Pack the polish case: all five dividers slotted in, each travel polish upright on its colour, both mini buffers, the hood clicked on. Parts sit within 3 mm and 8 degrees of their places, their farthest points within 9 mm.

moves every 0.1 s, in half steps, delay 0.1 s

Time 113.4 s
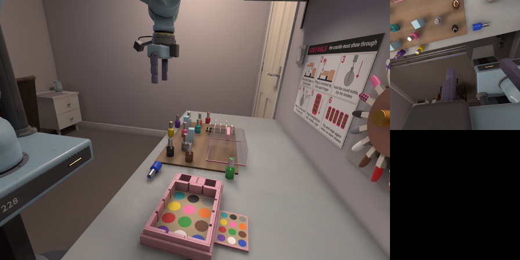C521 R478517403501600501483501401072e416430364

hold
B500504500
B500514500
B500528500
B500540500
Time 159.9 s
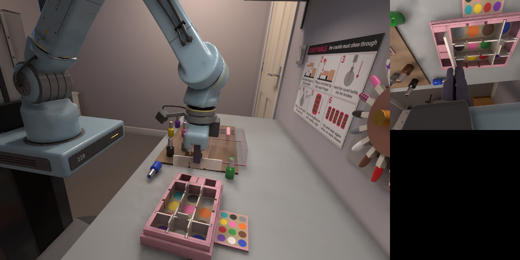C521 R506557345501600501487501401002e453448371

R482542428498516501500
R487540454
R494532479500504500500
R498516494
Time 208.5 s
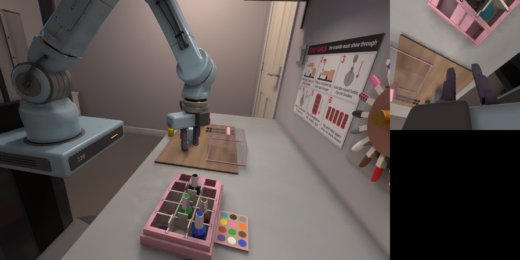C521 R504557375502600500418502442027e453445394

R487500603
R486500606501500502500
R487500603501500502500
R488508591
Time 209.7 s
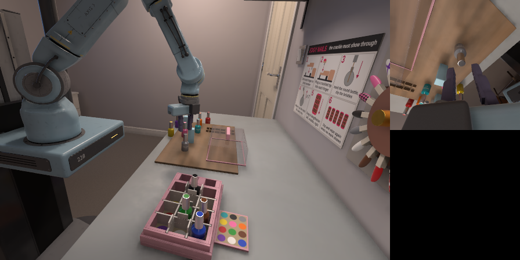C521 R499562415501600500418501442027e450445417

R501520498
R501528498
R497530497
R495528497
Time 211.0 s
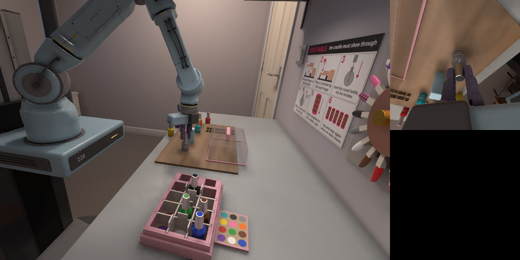C521 R498570414500600500418499442015e456450417

hold
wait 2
R502486499
R503470495
R504448478
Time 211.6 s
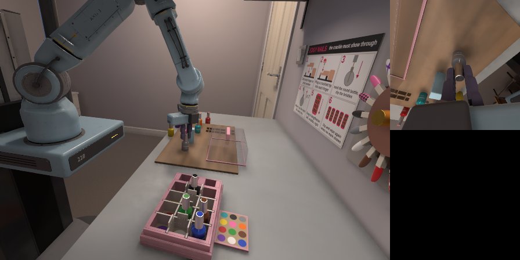C521 R498569414500600500418499442014e455450417

R511432458
R517432433
R522442415
R526458406
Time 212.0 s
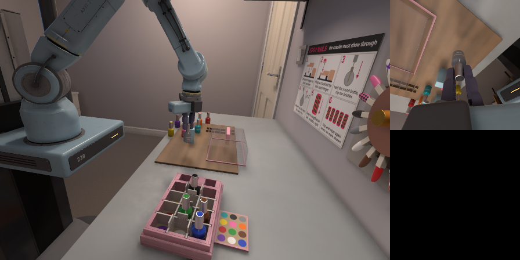C521 R500556405500600500418500442014e449443411

R526468399499500498500
R527480397
R527486397
R528494393502500499500
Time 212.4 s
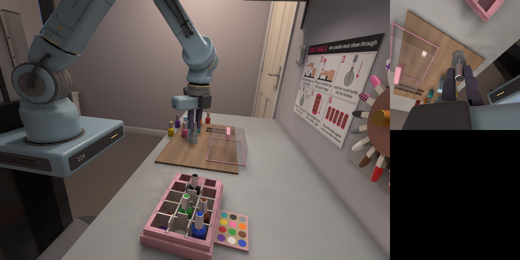C521 R506549383501600500418500442014e449442400

R526498393
R527500395
R528504399499500498500
R523518411
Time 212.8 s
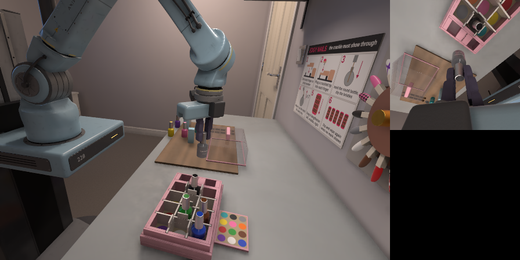C521 R512548360501600501419501442014e454446387

R518532431
R510536462
R504530484
R501518496
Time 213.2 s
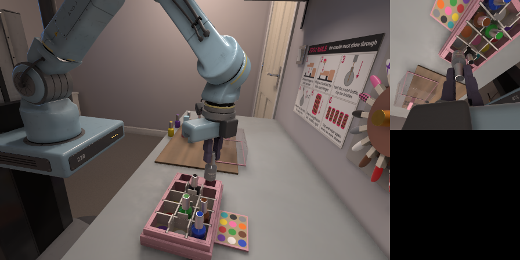C521 R516554345501600501418501442014e460453378

hold
hold
hold
R498508501
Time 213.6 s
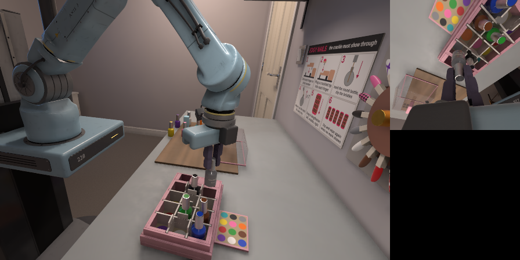C521 R516556344502600500418501442014e461454377

R498518501
R500534500
R500546500
R500546500
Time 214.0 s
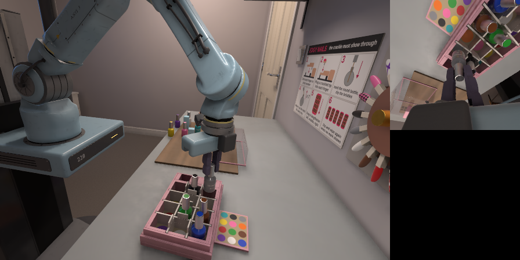C521 R516561344501600500418501442014e463456377

R500538500
R500526500
R500518500500500500510
R500508500500500500509
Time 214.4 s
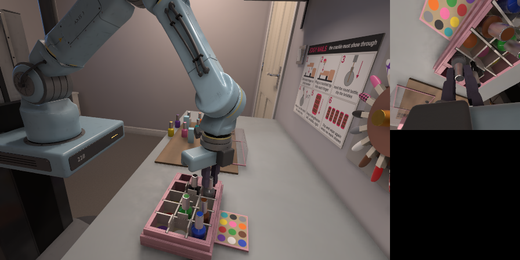C521 R516569344501600500418501442014e466460375

hold
hold
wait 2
R502488501
R504474505
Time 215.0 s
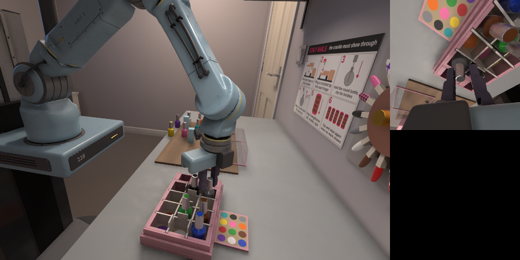C521 R516570344501600500418501442023e467461375

R502456514
R496446524
R491454550
R484474577500500500504
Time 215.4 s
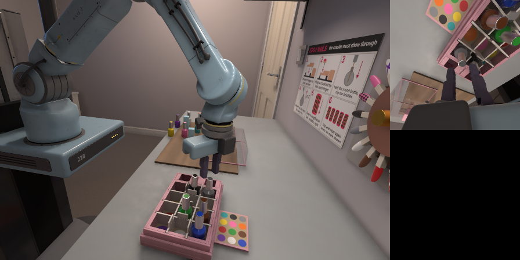C521 R516561347502600500418501442023e463456378

R481490595
R480496601
R481500603501500502500
R479502603
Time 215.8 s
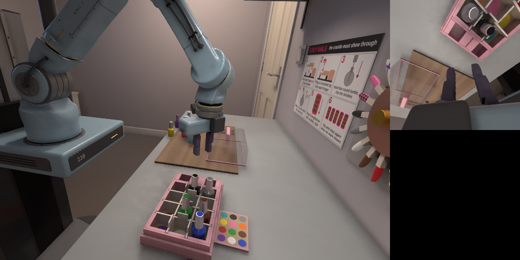C521 R512557366502600500418502442027e458449390

R479500603
R479500605
R479500605
R479500603
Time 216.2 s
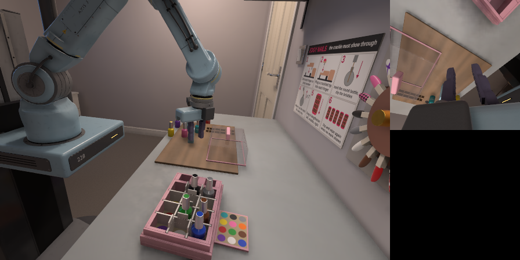C521 R508558389501600500418501442027e455446403

R479500603498500501500
R479500605
R479500603
R481500603
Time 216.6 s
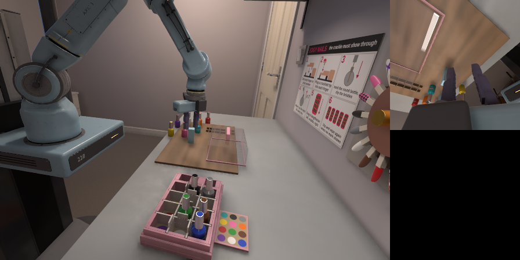C521 R503558412501600500418500442027e450445416

R481500603
R480500601
R482506592
R486512577
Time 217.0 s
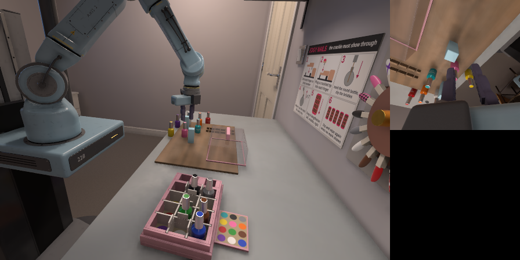C521 R499557435500600500418500442027e445445429

R491520548
R494522522
R500516506
hold
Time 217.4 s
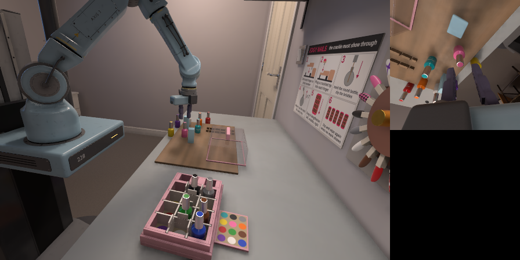C521 R496561446500600500418500442027e445448436

R500500500
hold
hold
R499508504
R500518508
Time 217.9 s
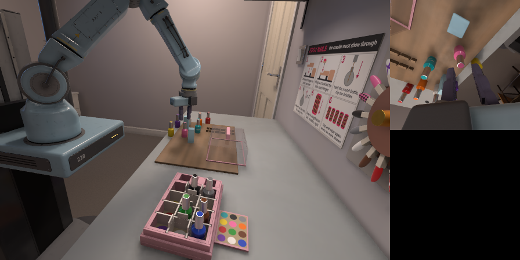C521 R496562447500600500418500442027e445449436

R499526504
R496530499
R495528497
R497522497
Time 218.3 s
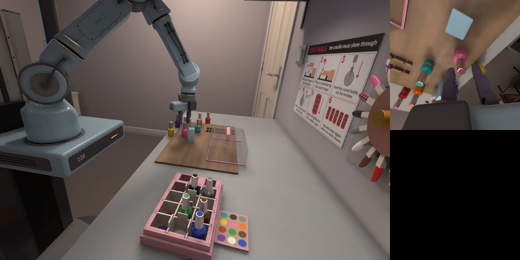C521 R496568448500600500418500442027e447452437

R498512499
hold
R500500500
R500500500500500500473
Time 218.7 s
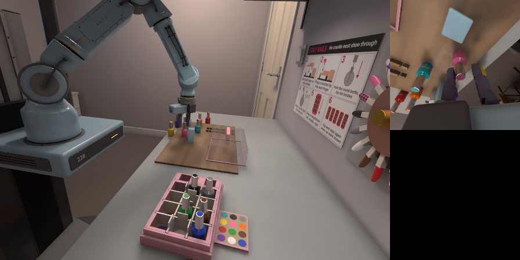C521 R495570447500600500418500442027e449453438

R500500500
R500500500
hold
hold
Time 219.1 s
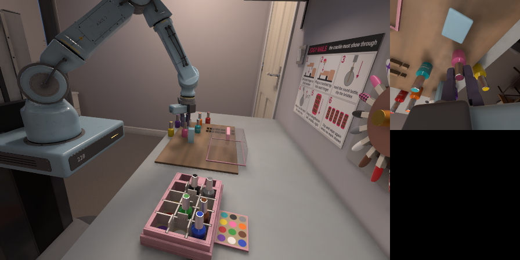C521 R495570447500600500418500442014e449453438

hold
R500486500
R501468498
R500442492
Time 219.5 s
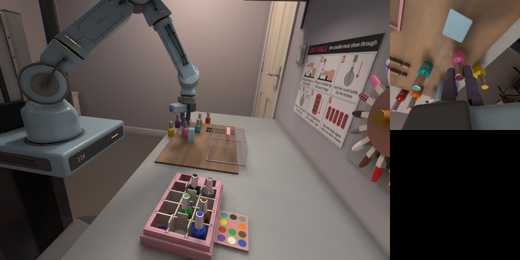C521 R496568447500600500418500442014e448452438

R502422483
R503412466
R506420446
R506446426
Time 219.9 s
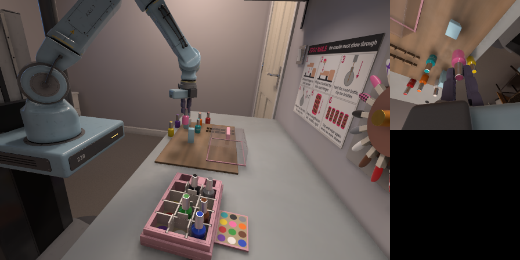C521 R496551442501600500418500442014e441444432

R506472411
R510490402
R510498393
R509500392
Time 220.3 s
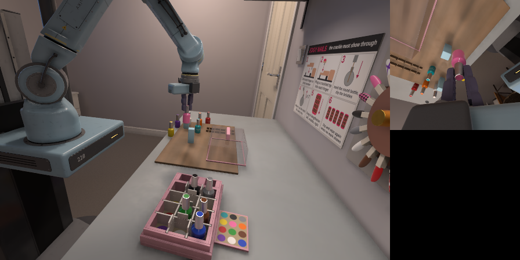C521 R498546421500600500418500442014e439438421

R507500392
R508500394
R510500393
R509500392
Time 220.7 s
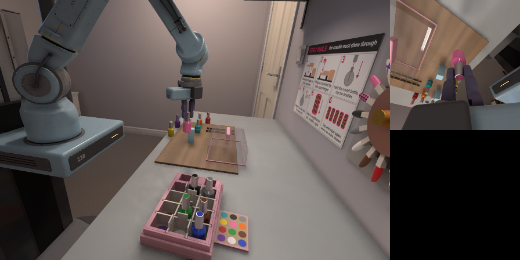C521 R500546398501600500418500442014e442438409

R509500392
R509500392
R510500393
R510500393
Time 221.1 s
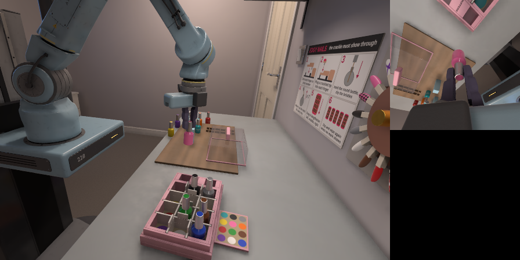C521 R502546374501600500418500442014e446439398

R509500392
R510504393
R509510396499500498500
R508528411
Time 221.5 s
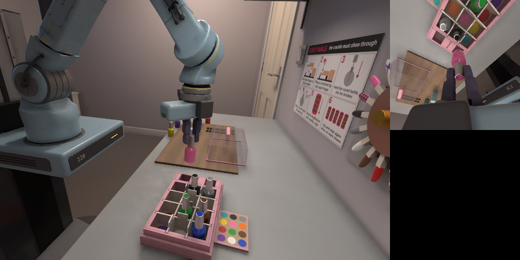C521 R504546350501600500418500442014e450443386

R505544428
R503544460
R502534483
R501516498500500500500
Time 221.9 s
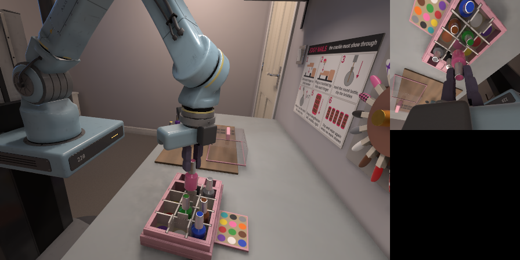C521 R505555337501600500418501442014e456449375

hold
hold
R500500500
R500502500
R498508501501500498500
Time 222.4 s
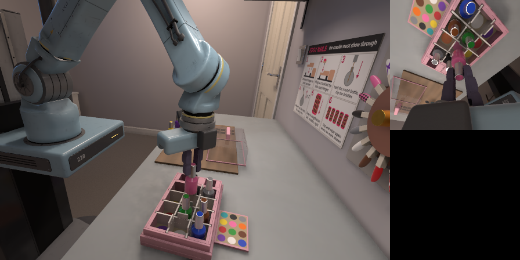C521 R505556337501600500418501442014e457450375

R499516502e506504498
R498532501e514514498
R501544502e519522493
R500546500e518522489
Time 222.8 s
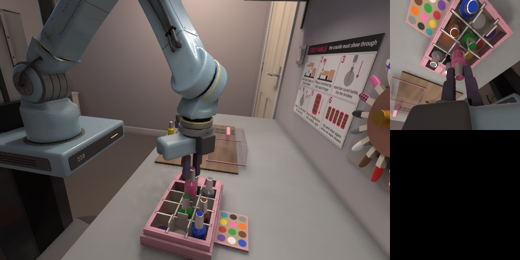C521 R505560337502600500419502442014e458452374

R500536500499500498500e516518489
R500526500e511514495
R500518500500500500510
R500510500500500500509
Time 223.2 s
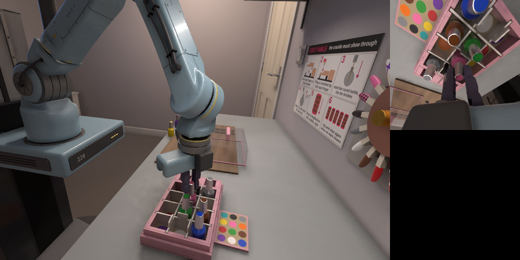C521 R505568337503600500419503442014e462456372

hold
hold
hold
hold
R502488501
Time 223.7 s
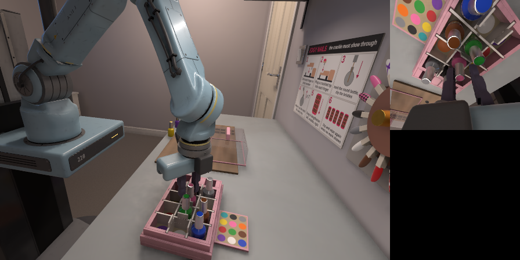C521 R505569337503600500418503442023e462457372

R504474505
R500458515
R497452526
R489466551
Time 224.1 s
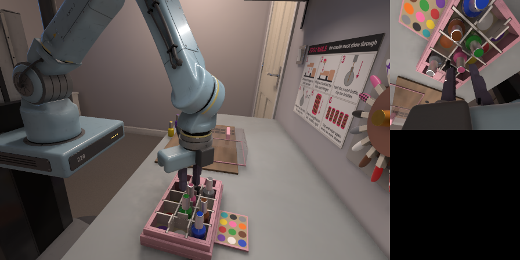C521 R505564339503600500419503442023e460454374

R482486578501500502504
R479496595
R479500603
R477500606
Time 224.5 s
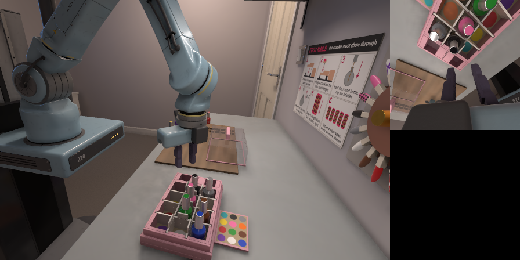C521 R502560354502600500419502442027e456448384

R477500604
R477500604
R477500604
R477500606499500502500
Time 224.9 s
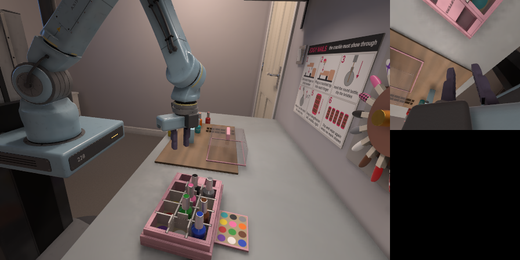C521 R497560377502600500418502442027e452443397

R479500603
R477500606
R477500604
R477500604
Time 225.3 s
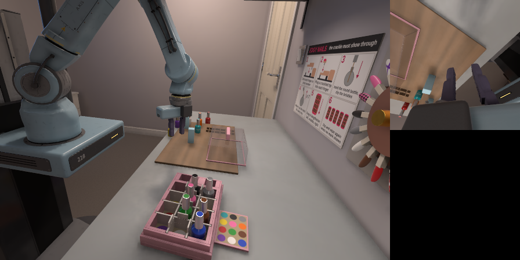C521 R492560401501600500418501442027e447441412

R479500603
R479500603501500502500
R477500604
R477500606
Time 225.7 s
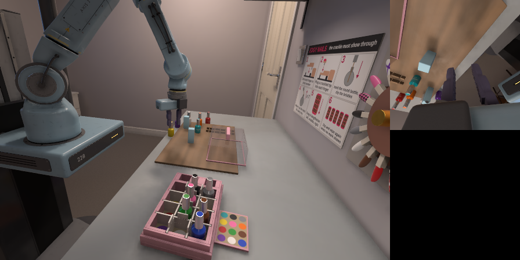C521 R487560424501600500418500442027e441441425

R479502603
R482506592
R483512575
R490520546
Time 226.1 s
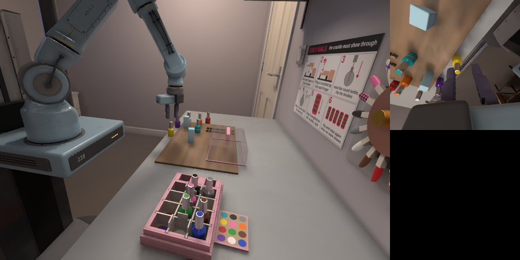C521 R482560446500600500418500442027e435443437

R496524522
R498516507
hold
hold
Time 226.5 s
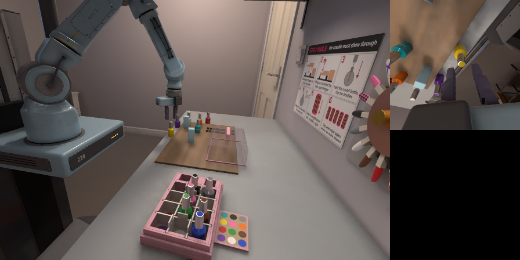C521 R481564452500600500418500442027e436446442

hold
hold
R500508500
R500518500
R498526499
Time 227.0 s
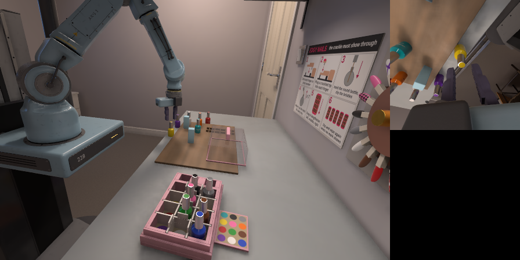C521 R481566452500600500418500442027e436447442

R495526497
R495524497
R497520497
R498512499
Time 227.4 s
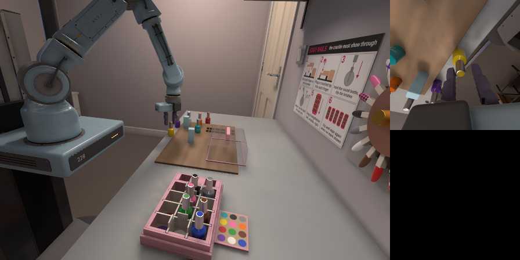C521 R480571452500600500418500442027e439449443

hold
hold
R500500500498500501473
hold
hold
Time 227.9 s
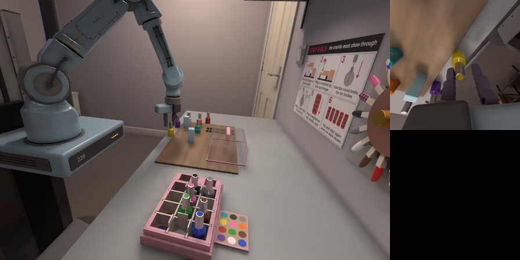C521 R480572452500600500418500442027e440450444

hold
hold
hold
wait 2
R502486499
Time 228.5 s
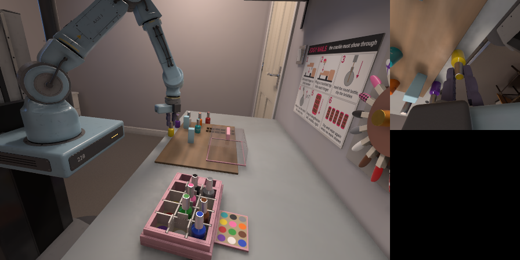C521 R479572452500600499418499442014e440450444

R504470493
R507456465
R509450435
R511454414
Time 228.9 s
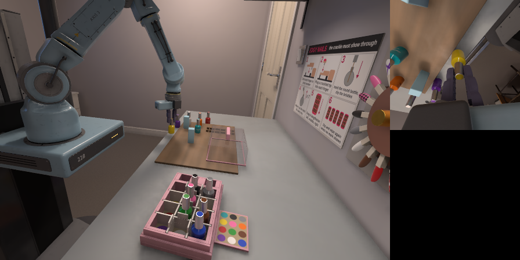C521 R480566449500600499418500442014e438447441

R512462401
R515472396500500500500
R514476394
R514480394
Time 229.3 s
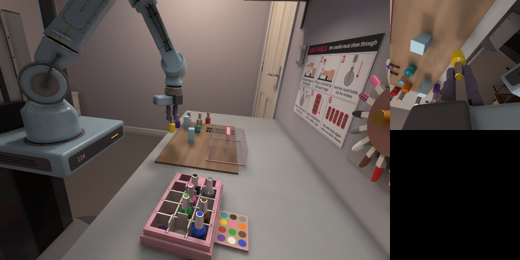C521 R483558428500600500418500442014e437440427

R516484392500500500500
R516488392
R516490392
R516492394
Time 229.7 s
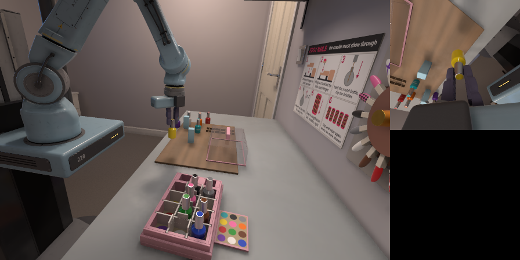C521 R486554404500600500419500442014e440437413

R518494391
R515496390
R516496392
R516500394
